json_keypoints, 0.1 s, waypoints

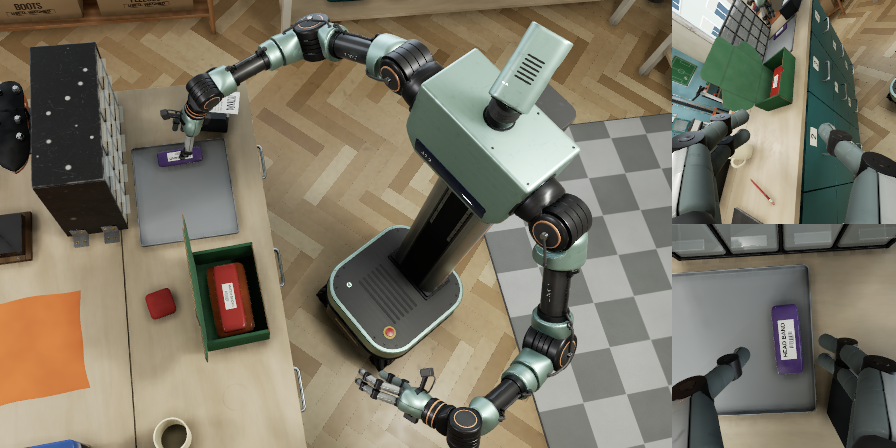R 478 -605 103, 30 -16 -94, -48 -88 0, 73, tips 0 -46 145, 12 45 147, -12 45 146. L 511 224 231, 20 -85 -48, -64 26 -72, 75, tips 0 47 145, 12 -45 147, -12 -45 147. Base. Camera 858 254 1652, -33 -24 -91, -76 64 11
{"right": {"points": [441.6, -584.9, 215.8, 500.6, -563.5, 103.3, 455.9, -645.6, 103.1], "thumb": [0.0, -45.9, 145.3], "index": [11.5, 44.7, 146.5], "middle": [-11.5, 44.7, 146.4]}, "left": {"points": [486.9, 326.7, 288.4, 480.5, 236.4, 196.4, 541.1, 212.0, 265.1], "thumb": [0.0, 46.6, 145.2], "index": [11.5, -45.2, 146.7], "middle": [-11.5, -45.2, 146.7]}, "base": [0.0, 0.0, 0.000]}

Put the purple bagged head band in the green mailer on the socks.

{"right": {"points": [442.1, -587.8, 209.9, 498.1, -571.0, 97.2, 458.8, -643.7, 97.2], "thumb": [0.0, -39.9, 145.3], "index": [11.5, 39.7, 146.5], "middle": [-11.5, 39.7, 146.4]}, "left": {"points": [486.9, 326.7, 288.9, 480.3, 236.9, 196.1, 542.1, 212.2, 265.4], "thumb": [0.0, 46.7, 145.1], "index": [11.5, -45.2, 146.9], "middle": [-11.5, -45.2, 146.9]}, "base": [0.1, 0.3, 0.000]}
